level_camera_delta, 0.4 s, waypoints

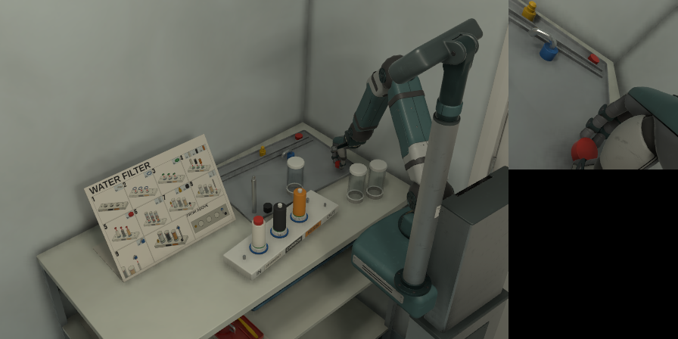R 287 1334 1781, 0 100 0, -25 0 97, 23, tips 15 27 125, 24 64 126, 6 66 125. Base. Camera 1378, -1 61 79, 100 1 0

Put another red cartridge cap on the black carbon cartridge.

R423422380500475500485t501512497i499494498m500496499
